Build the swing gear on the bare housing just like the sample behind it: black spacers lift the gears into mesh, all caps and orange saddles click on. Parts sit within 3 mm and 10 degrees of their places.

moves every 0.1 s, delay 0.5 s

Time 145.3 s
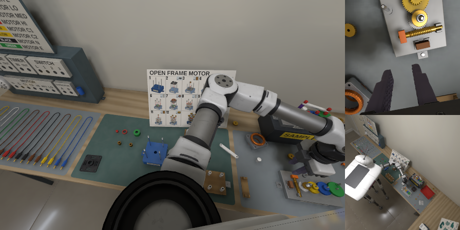C552 R615645298501600501485501401029e531575331 E491552

R498506503
hold
hold
hold
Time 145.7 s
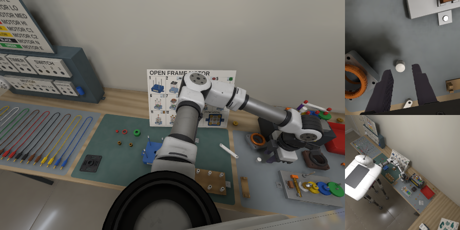C552 R601653311501600500485500401029e515578336 E491552

R500508498
R499516498
R499521498
R500519500
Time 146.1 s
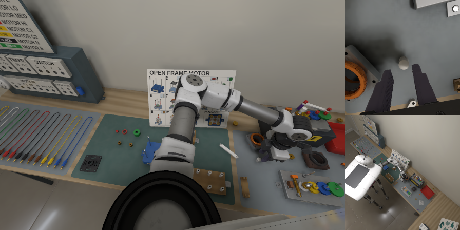C552 R599656313500600500485500401029e513580336 E491552

R500515500
R500511500
hold
R500502500
R500500500
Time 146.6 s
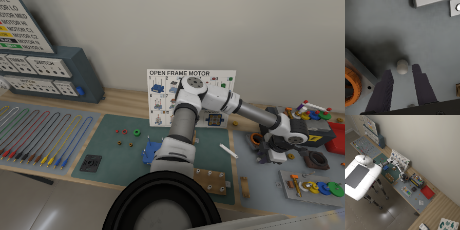C552 R599661312500600500485500401029e514582336 E491552

R500500500500500500471
hold
hold
hold
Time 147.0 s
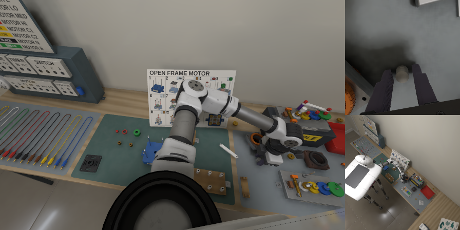C552 R599666312500600500485500401029e514585336 E491552

hold
hold
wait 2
R507493493
R516484486
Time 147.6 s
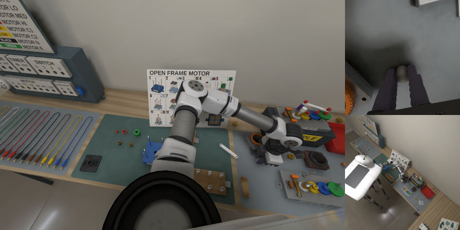C552 R599666312500600500485500401017e514585336 E491552

R526475477
R533470471e536491490
R538468465e542492486
R541468463499500500500
R542471462
R540475464
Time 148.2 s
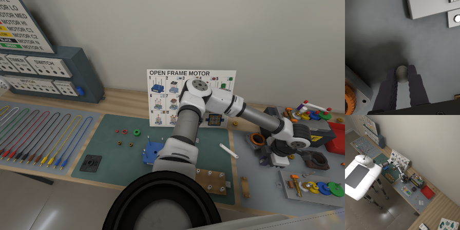C552 R603662308500600500485500401017e517583335 E491552

R532482471
R523488479
R514493488
R507497493
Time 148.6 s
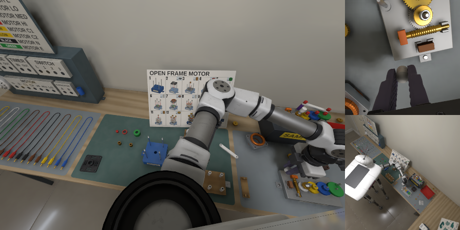C552 R618649295500600500485500401017e533580330 E491552

R503499498
hold
hold
hold
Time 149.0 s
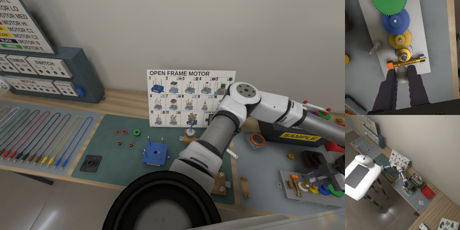C552 R630643284500600500485500401017e548577322 E491552

R500509500
R500516500
R500517500
R500510500
R499508500
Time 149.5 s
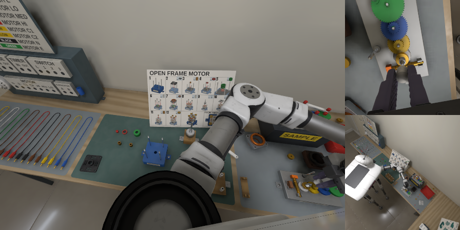C552 R632642283500600500485500401017e550576321 E491552

R500508500
R500508501
R500507500
R500508500
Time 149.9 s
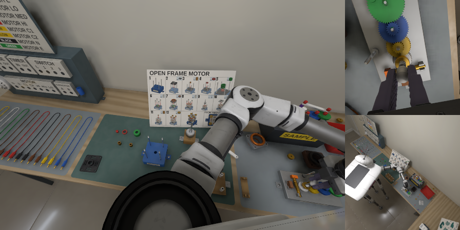C552 R632647283500600500485500401017e550579321 E491552

R500510500
hold
R500509500
R500506500
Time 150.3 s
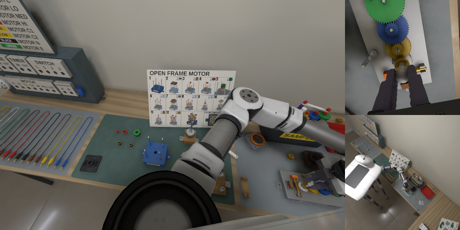C552 R632650283500600500485500401017e550580321 E491552

R500502500
R500499500
R500498500
R500497500
hold
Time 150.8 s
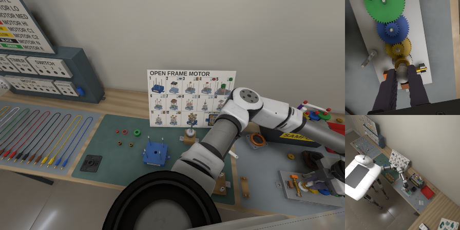C552 R632650283500600500485500401017e550580321 E491552

hold
R500499500500500500510
R500500500500500500506
hold
R500498500
R499487500
R496475501
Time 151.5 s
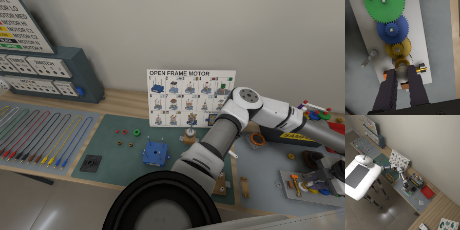C552 R631650283500600500485500401017e550580321 E491552

R482467506
R465468512
R448477519
R438487521500500501500
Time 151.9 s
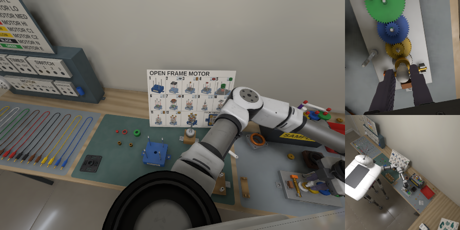C552 R632649283500600500485500401023e550580321 E491552

R433494523
R433495523e435499521
R433495523
R433495522
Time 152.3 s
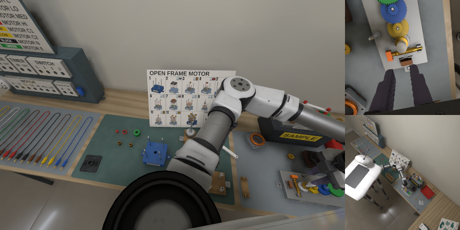C552 R622637286501600500485500401023e544574325 E491552

R433495523
R433495523
R433495523500500501500
R433495522
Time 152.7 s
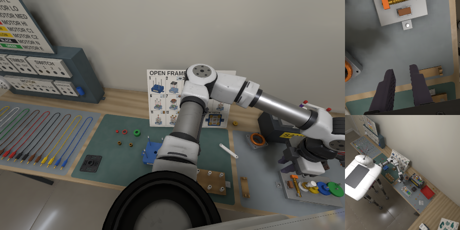C552 R596633295501600500485500401023e519570335 E491552

R433495522
R433495523
R433495523e422502461
R433495523500500501503e426504454
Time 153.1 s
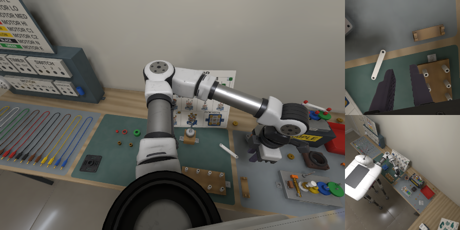C552 R570631304501600500485500401023e489569338 E491552

R433495522e433504448
R433494522
R433494522
R434494523500500500503
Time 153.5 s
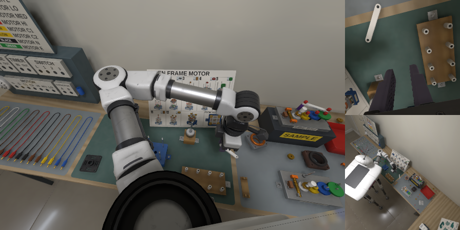C552 R543629312500600500485500401023e457568329 E491552

R434495523
R434497523
R434498523
R434500523
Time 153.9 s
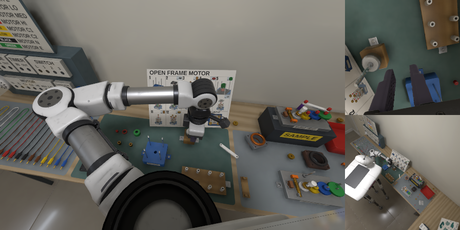C552 R516626321500600500485500401025e430569308 E491552

R435506522
R437514521
R440525521
R443533520
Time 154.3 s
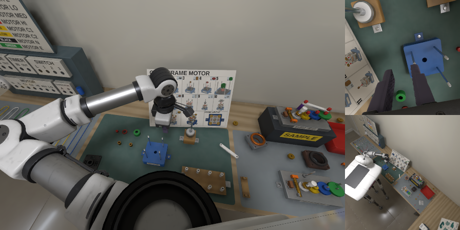C552 R489624330501600500485500401026e414571284 E491552

R445538520
R446539520e499520491
R446539520e501522497
R448538519e502520501
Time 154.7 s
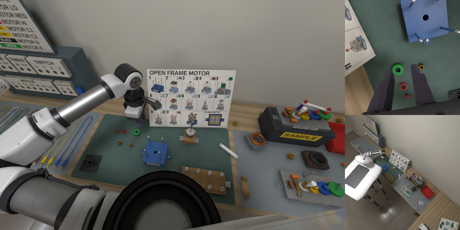C552 R463628338501600500485500401026e409573268 E491552

R459534515e502514503
R472529511
R486520507
R494512503
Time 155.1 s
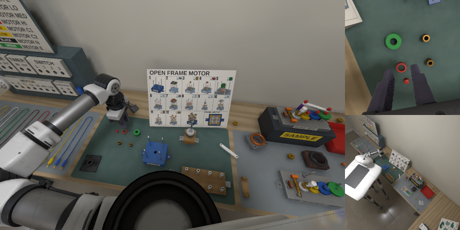C552 R441643346501600499485500401026e408581262 E491552

hold
hold
hold
R500500501
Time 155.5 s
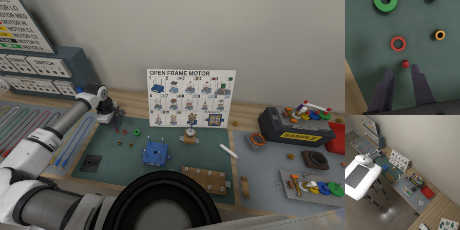C552 R425656351500600499485499401026e408587262 E491552

R500502500
R499511497
R499521495500499500500
R499523496
R499519498
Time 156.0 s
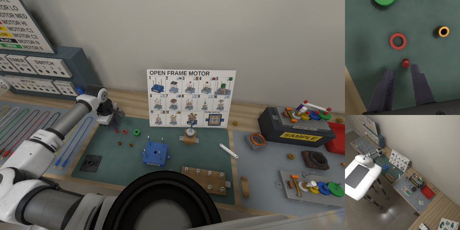C552 R425658351500600500485500401026e409588263 E491552

R499511499
R500504500
hold
R500499500501500500474
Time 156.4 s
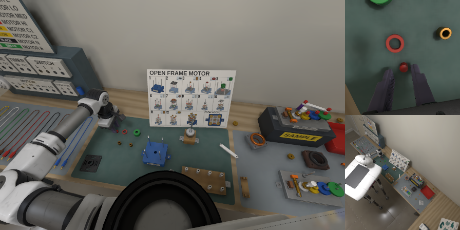C552 R424663350500600500485500401026e409590262 E491552

hold
R500500500
hold
hold
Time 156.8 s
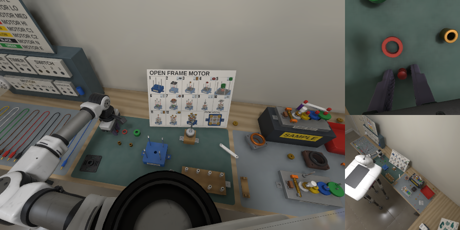C552 R424667350500600500485500401026e409593262 E491552

hold
hold
hold
R504488499
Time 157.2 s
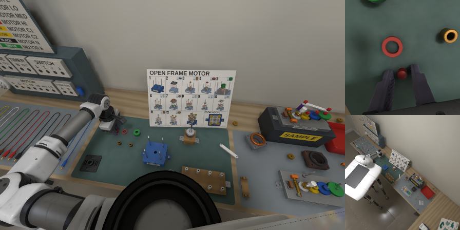C552 R424667350500600501485501401020e409593261 E491552

R510475496
R524465492
R537464487499500500500e498488498
R547462485
R550462484
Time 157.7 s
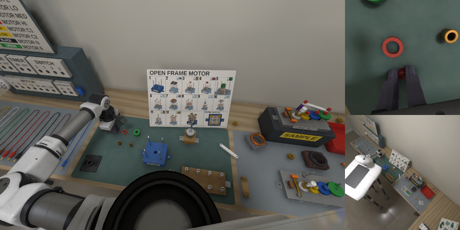C552 R424667350500600500485500401012e409593261 E491552

R552461483
R553461482
R553462482
R554466482
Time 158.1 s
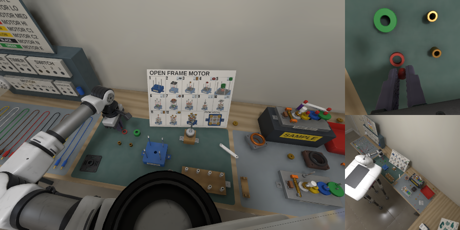C552 R435653346499600501486500401012e408587260 E491552

R558476482e505490526
R562487481e508495534
R564496480e513498541
R564499479e517498545
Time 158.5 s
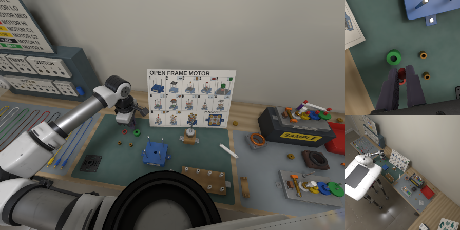C552 R456637340499600501486501401012e408581262 E491552

R564502479e522498550
R564504479e529500555
R564506479
R564506480
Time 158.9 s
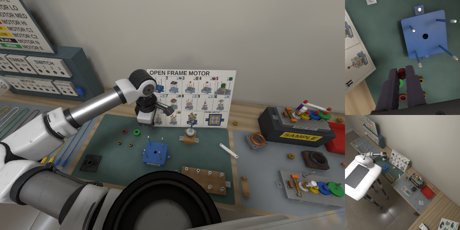C552 R480628332499600501486500401012e410575272 E491552

R564505480
R564505479
R564505479
R564505480e569505546
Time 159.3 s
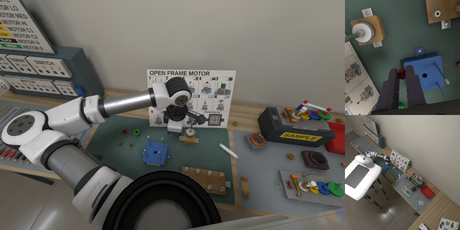C552 R506630324499600500486500401012e418575293 E491552

R564505480
R564505479
R563505479
R564505479
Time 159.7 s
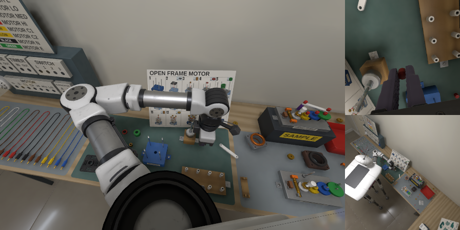C552 R531632316499600500486500401012e438574316 E491552

R564505480
R564504479
R563505480500501499500e570505498
R564505480e568507492
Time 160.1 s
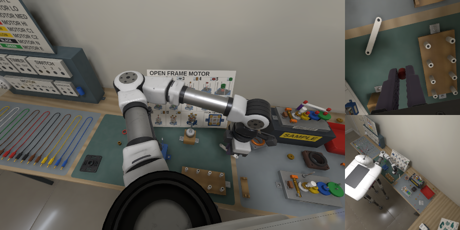C552 R557634308499600500486500401012e467575333 E491552

R564505480
R564504480
R563505480
R563505480499500499500
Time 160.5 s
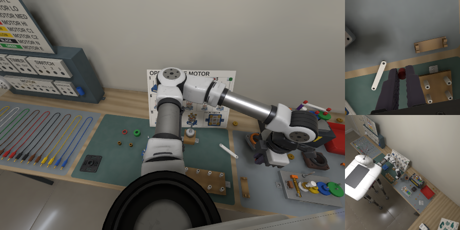C552 R583636300499600500486500401012e498575338 E491552

R563506481
R559507482
R546513486
R530517492
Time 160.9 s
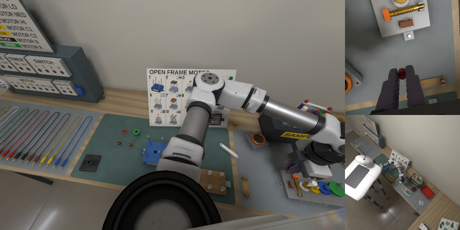C552 R609637291499600500485500401012e526576333 E491552

R515515498
R506510500
R502504501
hold
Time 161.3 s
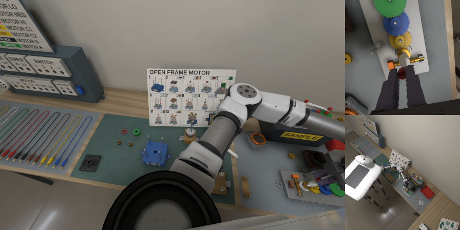C552 R633640283499600499485499401012e548577322 E491552

hold
R500500501
hold
hold
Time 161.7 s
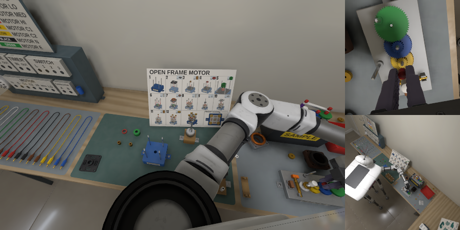C552 R639645282500600500485500401012e555580316 E491552

hold
R500508500
R499515499
R499516499
R500511500
R500508500
R500508500
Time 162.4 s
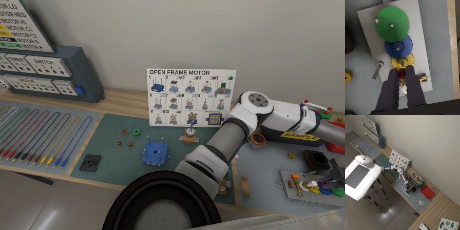C552 R639645282500600500485500401012e555580316 E491552

R500507500
R500507500
R500508500
R500509500
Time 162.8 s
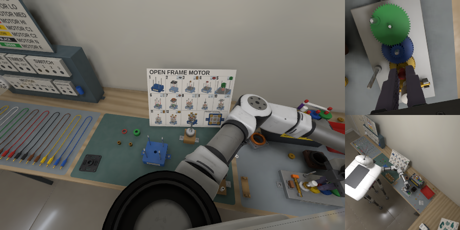C552 R639651282500600500485500401012e555583316 E491552

R500509500500500501500
R500508500
R500505500
R500502500
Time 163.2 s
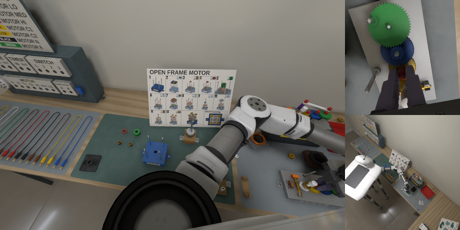C552 R639653282501600500485500401012e556584316 E491552

R500499500
R500497500
hold
hold
R500498500500500500510
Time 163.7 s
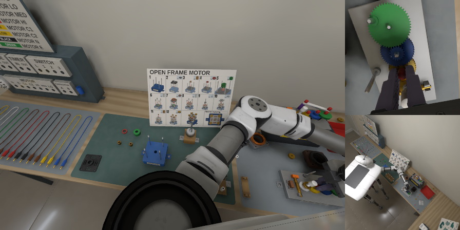C552 R639653282500600500485500401012e556584316 E491552

R500500500500500500507
hold
R500498500
R500487500
R498473501
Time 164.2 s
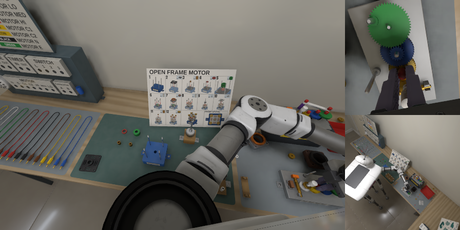C552 R639652282500600500485500401012e556583316 E491552

R490460506500502500500
R479457513500504500500
R463471524500508500500
R449491533500512500505
R442507537500516500500
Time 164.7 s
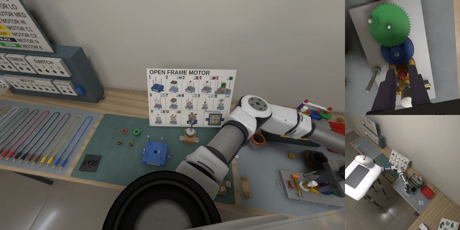C552 R639651282500600500485500401019e556583316 E491552

R441513538500518500506
R441516537500519501500
R441516537500519501500
R443515536500518501500e436507514
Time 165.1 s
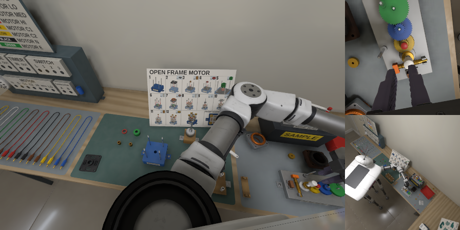C552 R631636287500600500479500402019e548575322 E491552

R446514534500515501500e439507509
R456512527500511501500e452507504
R468509520500507501500e465504501
R481505512500504500500e478501500
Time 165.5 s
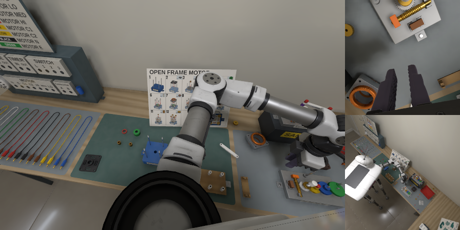C552 R608639302501600500457501410019e523576334 E491552

R490503507
hold
R499500501
R500500500
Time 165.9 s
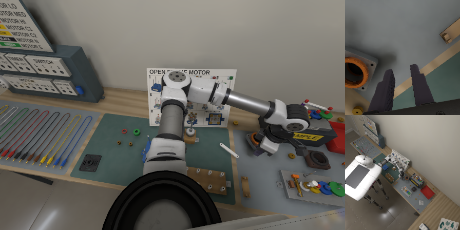C552 R586645314500600500439500421025e499578338 E491552

hold
hold
B500499500
B500497499
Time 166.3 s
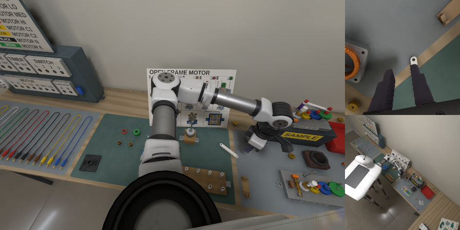C552 R581646318500600500436500423025e493579338 E491552

B499493498
B499489496
B499485495
B499482494
B498478493
B497475491
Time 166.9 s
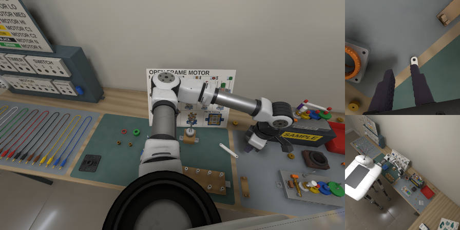C552 R581646318500600500436500423025e493579338 E491552

B497472490
B497469489
B497466489
B497463488
